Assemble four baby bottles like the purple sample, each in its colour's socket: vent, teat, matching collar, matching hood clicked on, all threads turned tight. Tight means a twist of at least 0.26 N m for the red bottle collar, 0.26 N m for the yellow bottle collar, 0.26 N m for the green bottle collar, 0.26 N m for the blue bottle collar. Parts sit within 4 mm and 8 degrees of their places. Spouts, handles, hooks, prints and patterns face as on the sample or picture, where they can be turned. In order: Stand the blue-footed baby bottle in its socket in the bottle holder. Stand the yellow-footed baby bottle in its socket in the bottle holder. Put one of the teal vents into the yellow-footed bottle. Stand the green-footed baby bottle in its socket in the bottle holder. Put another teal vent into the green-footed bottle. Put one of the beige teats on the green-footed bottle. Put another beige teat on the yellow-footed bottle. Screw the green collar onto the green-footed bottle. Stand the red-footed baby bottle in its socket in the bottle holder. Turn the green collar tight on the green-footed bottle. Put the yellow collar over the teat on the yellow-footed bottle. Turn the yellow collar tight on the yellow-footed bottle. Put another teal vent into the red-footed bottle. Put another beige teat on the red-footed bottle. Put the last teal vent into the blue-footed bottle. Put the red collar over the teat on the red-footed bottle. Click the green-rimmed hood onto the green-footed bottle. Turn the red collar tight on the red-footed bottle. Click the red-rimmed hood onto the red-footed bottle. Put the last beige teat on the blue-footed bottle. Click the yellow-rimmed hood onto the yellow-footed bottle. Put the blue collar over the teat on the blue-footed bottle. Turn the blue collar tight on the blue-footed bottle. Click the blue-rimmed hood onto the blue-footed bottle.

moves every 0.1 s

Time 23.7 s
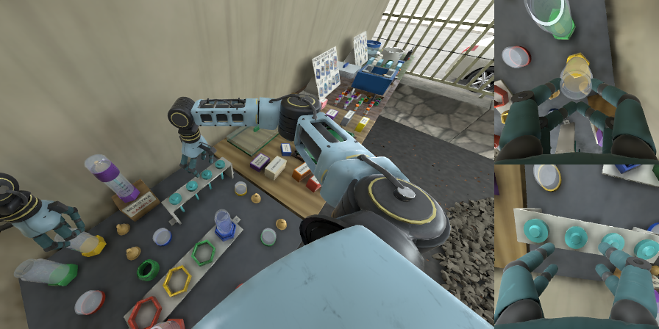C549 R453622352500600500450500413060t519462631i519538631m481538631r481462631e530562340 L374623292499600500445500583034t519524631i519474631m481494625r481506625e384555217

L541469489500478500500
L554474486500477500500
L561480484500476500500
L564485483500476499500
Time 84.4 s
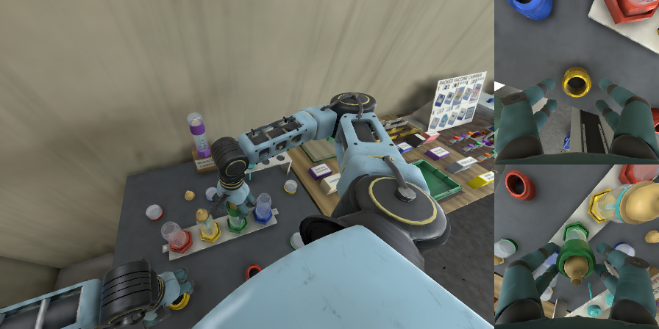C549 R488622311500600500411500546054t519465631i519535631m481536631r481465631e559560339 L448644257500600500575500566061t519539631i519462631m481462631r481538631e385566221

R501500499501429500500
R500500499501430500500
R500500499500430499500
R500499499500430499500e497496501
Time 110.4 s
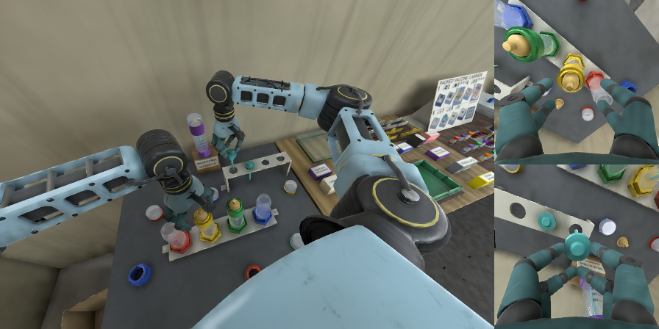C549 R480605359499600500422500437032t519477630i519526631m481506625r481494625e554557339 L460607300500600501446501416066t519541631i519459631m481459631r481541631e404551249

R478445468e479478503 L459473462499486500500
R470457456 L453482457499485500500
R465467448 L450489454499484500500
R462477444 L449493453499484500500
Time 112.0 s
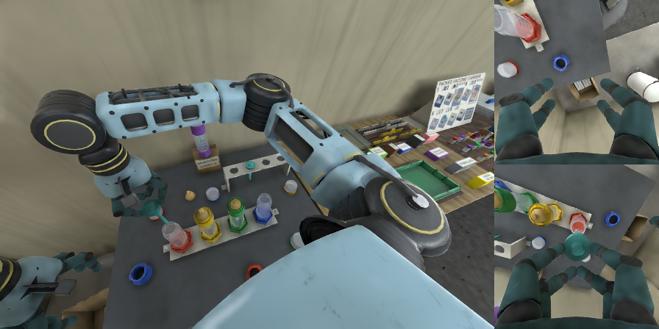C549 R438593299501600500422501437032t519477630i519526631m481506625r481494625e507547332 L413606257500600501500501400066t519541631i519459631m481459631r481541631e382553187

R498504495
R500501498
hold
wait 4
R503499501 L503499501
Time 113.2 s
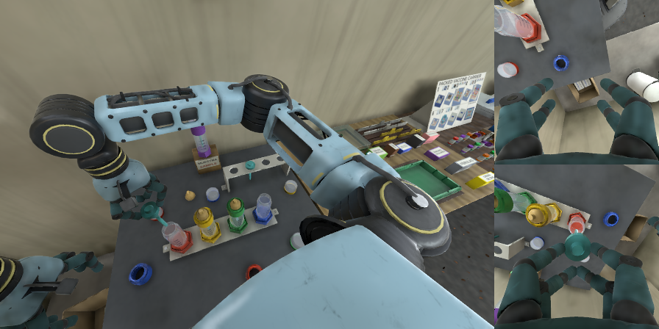C549 R438593298500600500422500437032t519477630i519526631m481506625r481494625e506548331 L413606257500600500500500400066t519541631i519459631m481459631r481541631e382553187

hold
R503514500499500499500e501503501 L501500500
R503528500
R503544500
R502553500t500517495i500470488
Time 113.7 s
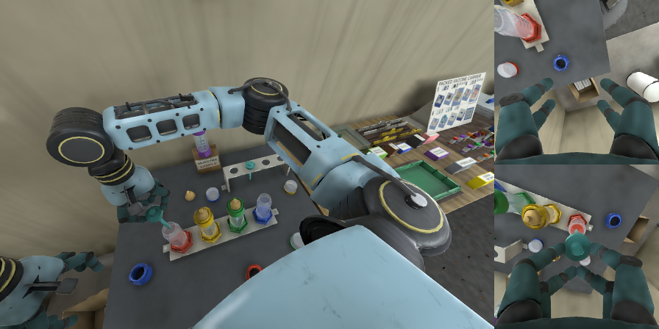C549 R438600299501600500422501437032t519477630i519526631m481506625r481494625e506550332 L413606257500600501500501400066t519541631i519459631m481459631r481541631e382553187

R502556500
R502553499
R503542499
R502530499
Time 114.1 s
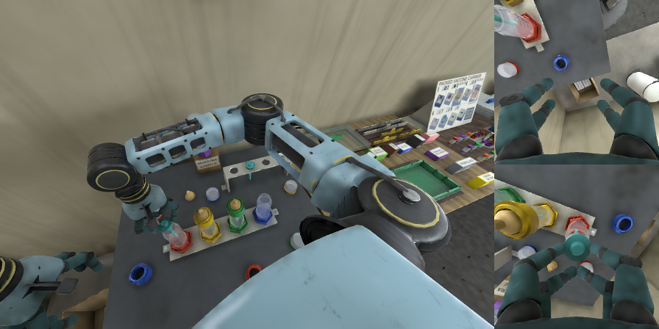C549 R438617298501600500422501437032t519477631i519525631m481506625r481494625e506559332 L413606257500600500500500400066t519541631i519459631m481459631r481541631e382553187

R502519500
R502512500
hold
R501503500
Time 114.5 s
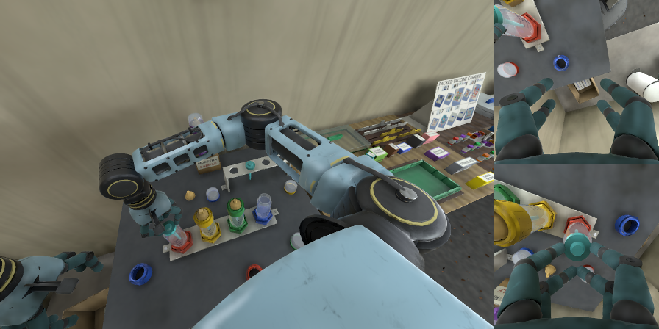C549 R438622298501600499422501437032t519477631i519525631m481506625r481494625e506561332 L413606257500600500500500400066t519541631i519459631m481459631r481541631e382553187

hold
R501500500
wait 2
R501501500t500509498i500485496m500496499r500504499
R501502500t500501500i500500499m500501500r500501500
Rt500498500i500502500m500502500r500498500
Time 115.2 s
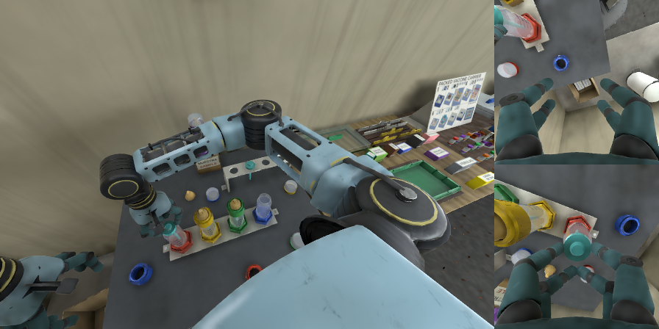C549 R438623298501600499422500437035t519476631i519527631m481507626r481494626e506561332 L413606257500600501500501400066t519541631i519459631m481459631r481541631e381553187

R502501500t500496500i500504500m500504500r500496500
R501498500t500490500i500509500m500516503r500483503
R501493500t500483500i500516500m500525505r500474505
R501479499t500489500i500511500m500524504r500476504e500487501
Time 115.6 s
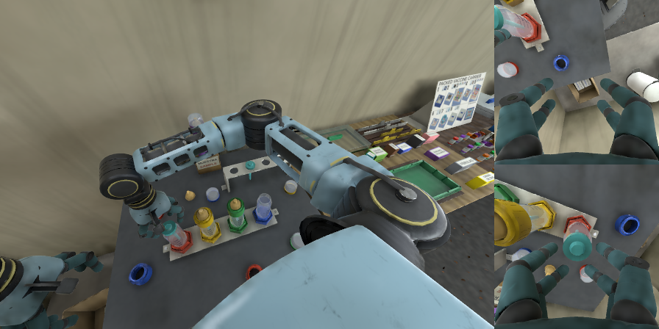C549 R438622298501600499422501437059t519463631i519538631m481524630r481476630e506561332 L413606257500600500500500400066t519541631i519459631m481459631r481541631e382553187

R501469502t500496500i500504500m500517502r500483502 Le500496500
R500475518i500499500m500510501r500490501
R498490538i500498500
R497510554
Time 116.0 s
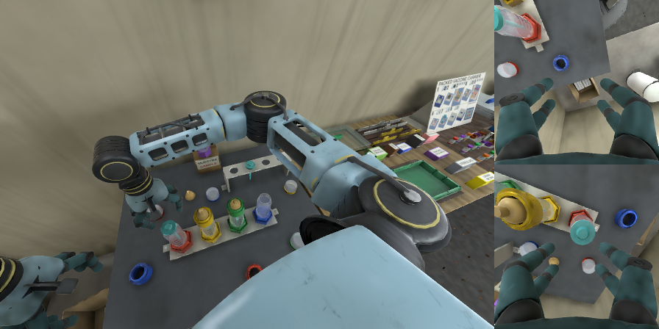C548 R438615303501600500422500437062t519462631i519540631m481537631r481463631e508557333 L413606257500600501500501400066t519541631i519459631m481459631r481541631e382552188

R496523562
R496531563m500501500r500499500
R496535563
R496538562501500501500
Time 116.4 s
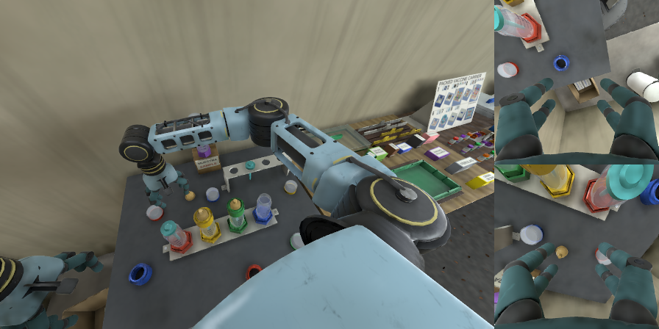C549 R435625325501600499422500437061t519462631i519539631m481538631r481462631e511561334 L413606257500600500500500400066t519541631i519459631m481459631r481541631e382552187

R496539560
R497539554
R497537546
R499531533502500501500
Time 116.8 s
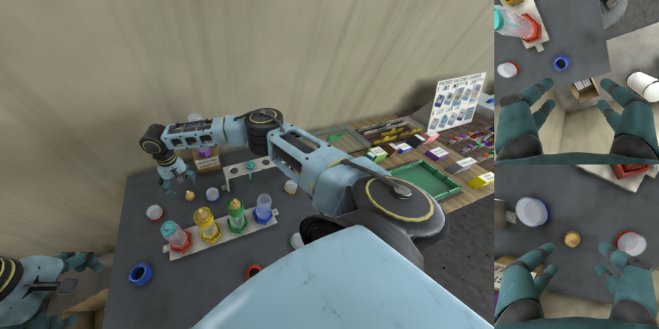C549 R434637341501600499422500437061t519462631i519539631m481538631r481462631e509567332 L413606257500600500500500400066t519541631i519459631m481459631r481541631e382552187

R500523521
R500514510
hold
R501502501
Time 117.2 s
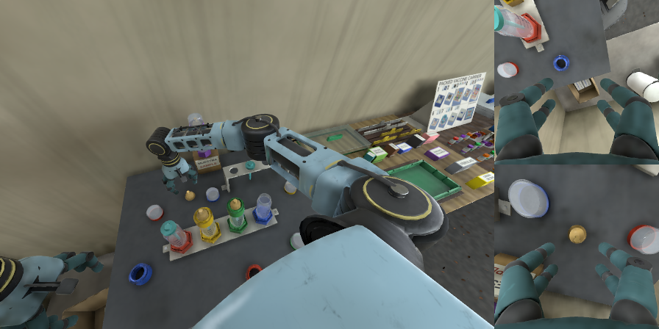C549 R433642345500600500422500437061t519462631i519539631m481538631r481462631e507570331 L413606257500600500500500400066t519541631i519459631m481459631r481541631e382552187

hold
hold
R501509499t500512500i500488500m500488500r500512500
R501518499
R501524499t500512500i500488500m500488500r500512500e493510493
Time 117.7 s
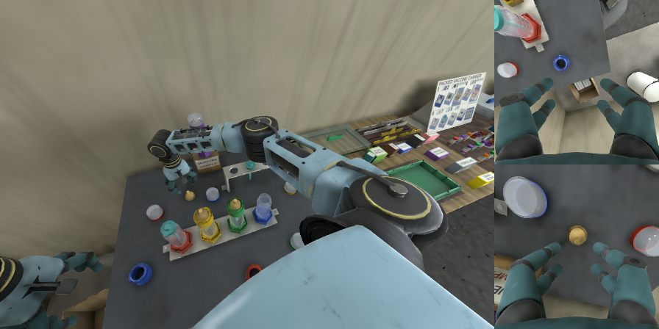C549 R433645346500600500422500437042t519472631i519530631m481529631r481471631e507571331 L413606257500600500500500400066t519541631i519459631m481459631r481541631e382552187

R500524499t500511500i500488500m500488500r500512500e493508493
R501519499t500504499i500495499m500495499r500505499e494507494
R501513500t500509497i500486496m500486496r500514496
R501507500t500502499i500497499m500497499r500503499
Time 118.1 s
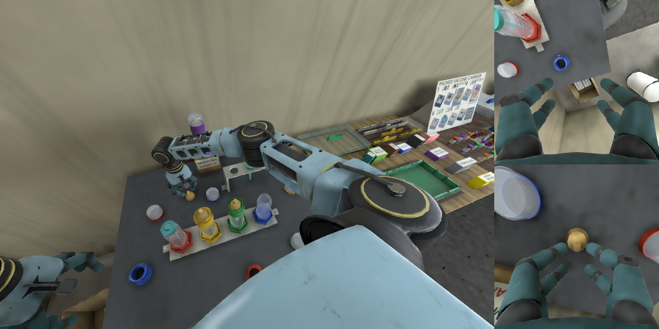C549 R433651346500600500422500437021t519481630i519519630m481518630r481482630e505573329 L413606257500600500500500400066t519541631i519459631m481459631r481541631e382552187

R501503499t500508498i500489497m500489497r500511497
Rt500499502i500501502m500502502r500498502
Rt500503500i500494499m500494499r500506499
Rt500497502i500504502m500505502r500495502
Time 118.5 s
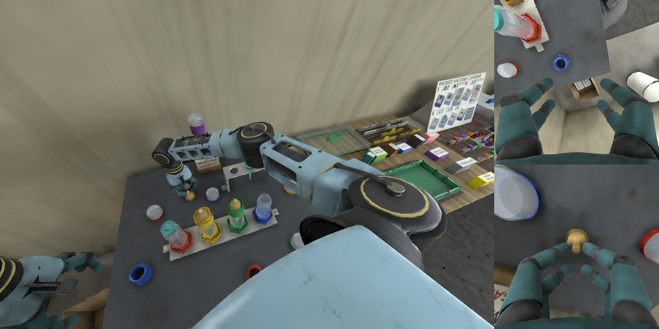C549 R433652345500600500422500437015t519484630i519515630m481514630r481486630e505574328 L413606257500600500500500400066t519541631i519459631m481459631r481541631e382552187

Rr500496501
Rt500503501i500498502m500499502r500502502
Rt500505500i500497501m500497501r500503501
Rt500506500i500495500m500496500r500504500
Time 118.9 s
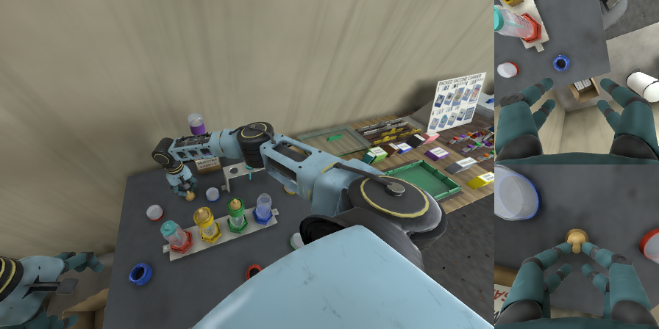C549 R433652345500600500422500437013t519485631i519515631m481515631r481485631e505574328 L413606257500600500500500400066t519541631i519459631m481459631r481541631e382552187

Rt500506500i500494500m500494500r500506500
Rt500505500i500494500
Rt500500499i500499500m500495500r500505500
Ri500500499m500495500r500506500
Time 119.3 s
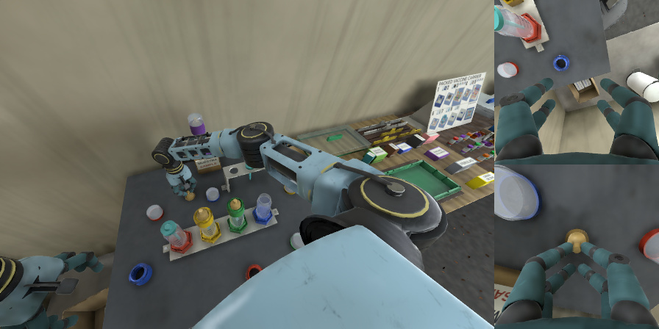C549 R433651345500600500422500437009t519487632i519513632m481509631r481491631e505574328 L413606257500600500500500400066t519541631i519459631m481459631r481541631e382552187

Rm500495500r500505500
Rt500509497i500488495m500492496r500508496
Rt500515495i500478491m500484491r500516491
Rt500519492i500472485m500477485r500523485
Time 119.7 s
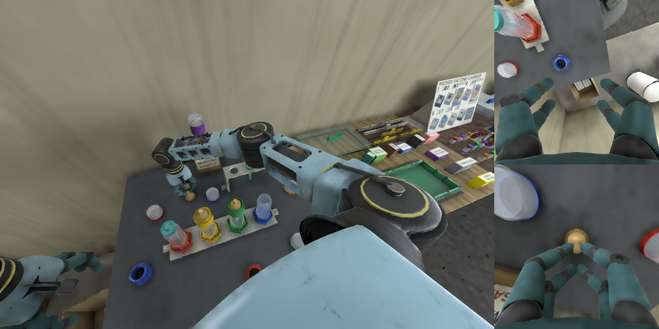C549 R433652345500600500422500437006t519490631i519512631m481506630r481495630e505574328 L413606257500600500500500400066t519541631i519459631m481459631r481541631e382552187

Ri500472485r500522486
R501497500
R501494500m500479487
R502487499
R502478497
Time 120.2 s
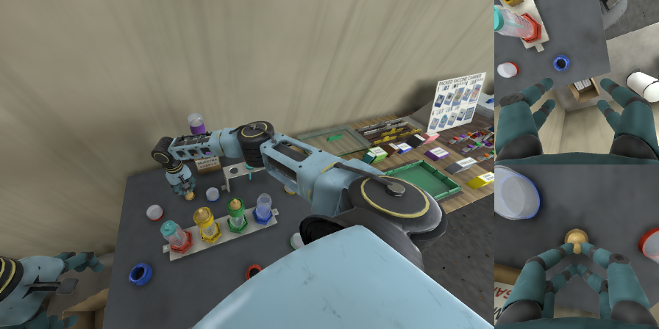C549 R433650346500600500422500437006t519490631i519512631m481505630r481495630e505573329 L413606257500600500500500400066t519541631i519459631m481459631r481541631e382552187

R502467490
R503456481
R504450470
R505449462e511475510
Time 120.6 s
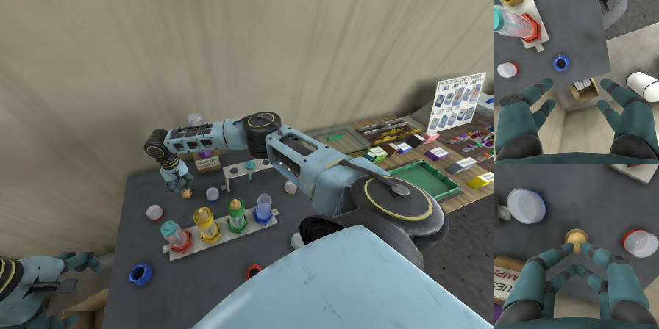C549 R434638341500600501422500437006t519490631i519512631m481505630r481495630e509568332 L413606257500600500500500400066t519541631i519459631m481459631r481541631e382552187

R506451457
R506453453
R506455451
R506457449
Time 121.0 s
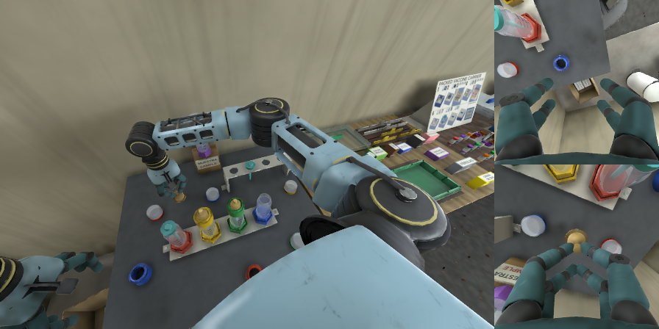C549 R435623327500600501422500437006t519490631i519512631m481505630r481495630e511561335 L413606257500600500500500400066t519541631i519459631m481459631r481541631e382552187

R506459448
R507461446
R506464447e491482495
R506470450
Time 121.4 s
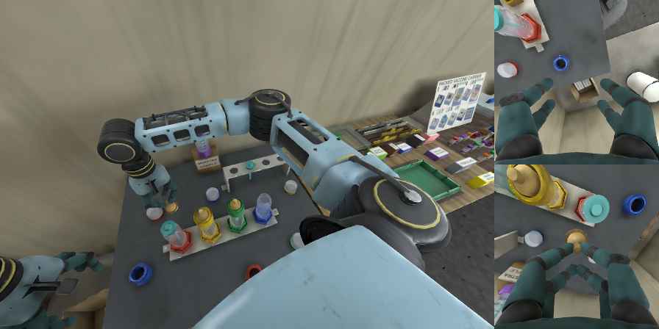C549 R437611311500600501422500437005t519490631i519512631m481505630r481495630e510555334 L413606257500600500500500400066t519541631i519459631m481459631r481541631e382552187

R505479458
R504489469
R503496480
hold
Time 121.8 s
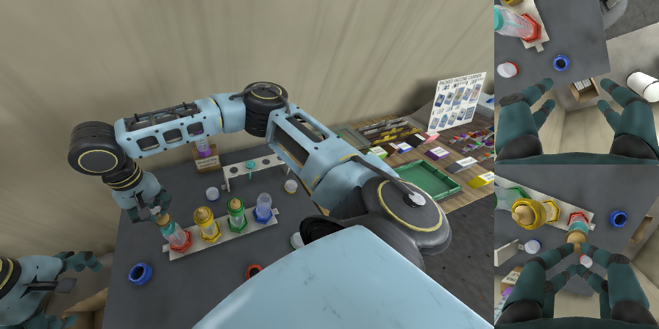C549 R438605300500600501422501437005t519490631i519512631m481505630r481495630e507552333 L413605257500600500500500400066t519541631i519459631m481459631r481541631e382552187

hold
hold
hold
R502509499499500501500
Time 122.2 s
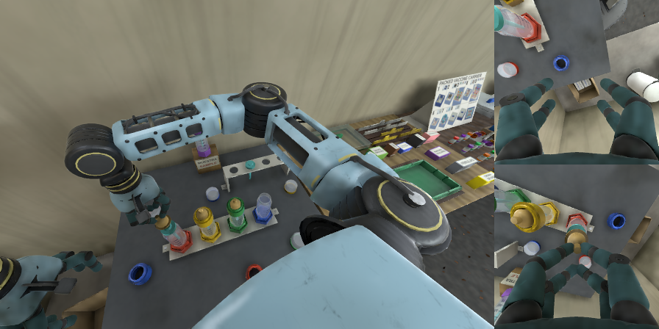C549 R438605298500600500422500437005t519490631i519512631m481505630r481495630e506552332 L413605257500600500500500400066t519541631i519459631m481459631r481541631e382552187

R503518499499500502500
R503522499
R503519500
R502514500
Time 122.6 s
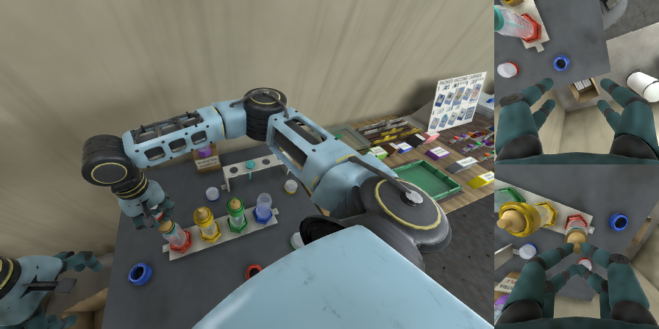C549 R438611298499600499422499437005t519490631i519512631m481505630r481495630e507555333 L413605257500600500500500400066t519541631i519459631m481459631r481541631e382552187

R502509500
R501505499
hold
hold
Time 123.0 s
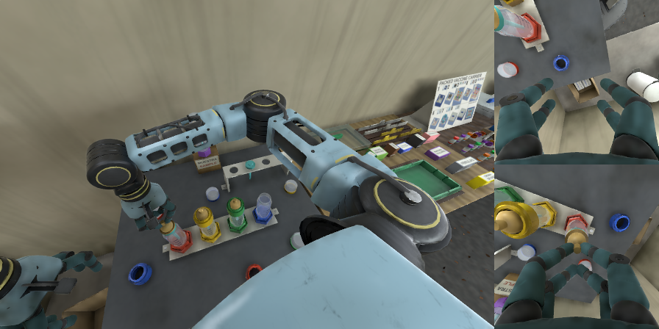C549 R438613298499600499422499437005t519490631i519512631m481505630r481495630e507556333 L413605257500600500500500400066t519541631i519459631m481459631r481541631e382552187

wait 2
R501501500t500513495i500479490m500484491r500516491
R501502500t500504498i500492497m500494497r500506497
Rt500499500i500501500m500501500r500499500
R502501500t500497500i500503500m500503500r500497500
R501498500t500496500i500505500m500505500r500495500
R501493500t500483499i500517499m500518500r500482500
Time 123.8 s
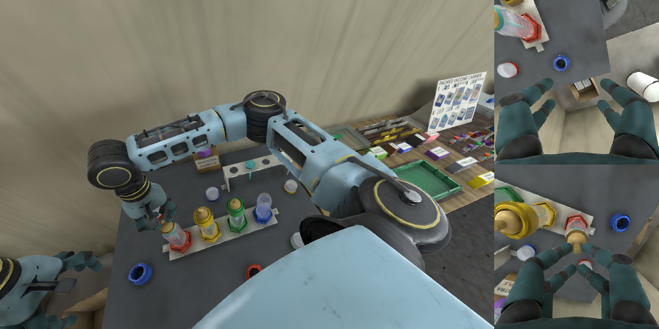C549 R438613298499600499422499437014t519485631i519516632m481510630r481491630e507556333 L413605257500600500500500400066t519541631i519459631m481459631r481541631e382552187

R501480499t500472500i500527499m500529501r500470501
R504469502t500479500i500521500
R516470515i500512500
R529478531e535489516
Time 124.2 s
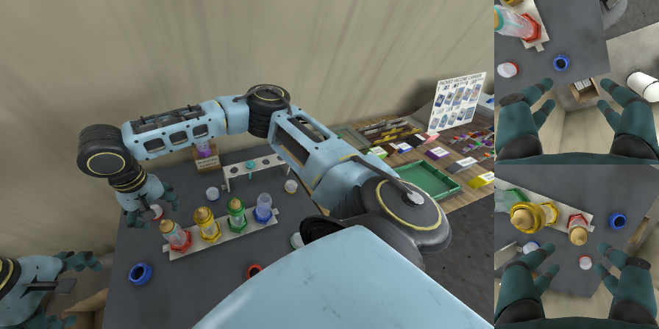C548 R440605301498600500422498437060t519462631i519538631m481536631r481464632e509553334 L413605257500600501500501400066t519541631i519459631m481459631r481541631e382552187

R541491545i500501500m500503500
R547500552m500502500
R550506555
R550509555501500499500
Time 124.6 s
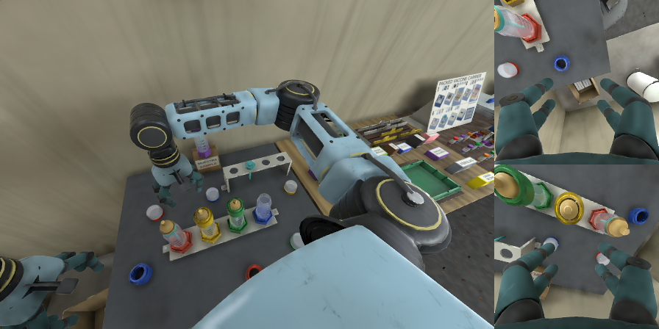C549 R454606316498600499422498437060t519462631i519538631m481538631r481462631e525554340 L413606257500600501500501400066t519541631i519459631m481459631r481541631e381552187

R550511555
R550512555e558504502
R550514555e555503499
R550514555
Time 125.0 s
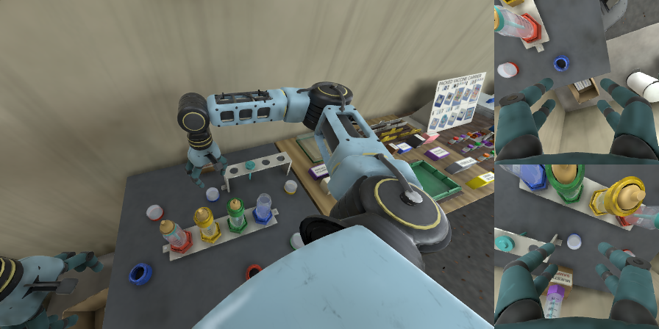C549 R469609334498600500423498437060t519462631i519538631m481538631r481462631e544555341 L413606257500600501500501400066t519541631i519459631m481459631r481541631e381552187

R550515555500500499500
R550516554
R550517554
R548518553501500499500
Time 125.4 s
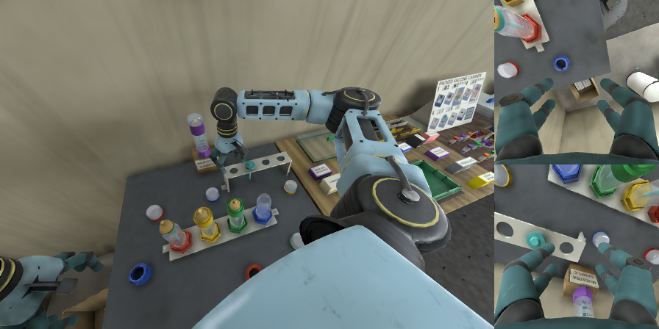C549 R484615351499600499423498437060t519462631i519538631m481538631r481462631e559557339 L413606257500600500500500400066t519541631i519459631m481459631r481541631e381552187

R544519549
R539519542
R529517531
R519514520
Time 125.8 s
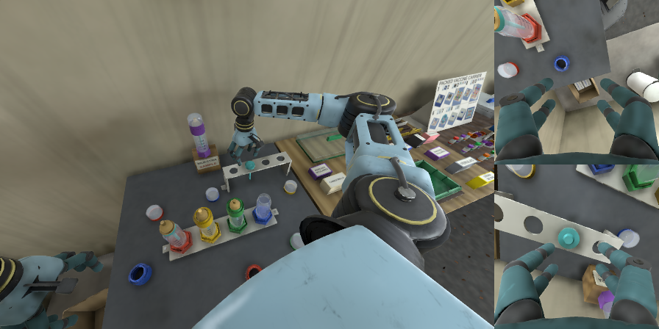C549 R496621365499600499423499437060t519462631i519538631m481538631r481462631e567559336 L413606257500600500500500400066t519541631i519459631m481459631r481541631e381552187

R510509510
R504504504
hold
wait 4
R499499498
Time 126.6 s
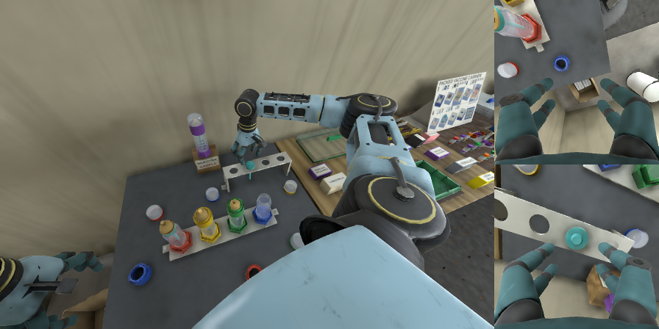C549 R497622367499600500423499437060t519462631i519538631m481538631r481462631e568559336 L413606257500600500500500400066t519541631i519459631m481459631r481541631e381552187

hold
R499499498
hold
hold
hold
